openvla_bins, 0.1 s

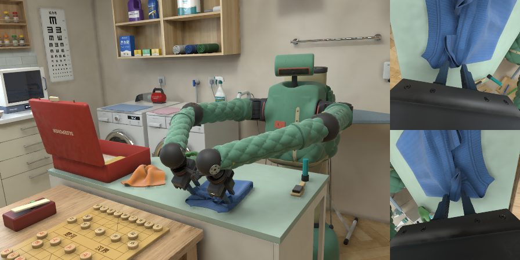R -1 224 1304, 37 66 65, -44 75 -50, 28. L 124 240 1216, 38 66 65, 44 -75 50, 28. Base. Camera 1375, -5 -97 -24

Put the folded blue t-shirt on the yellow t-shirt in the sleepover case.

126 126 125 125 128 129 66 126 126 125 126 128 130 66 128 128 128
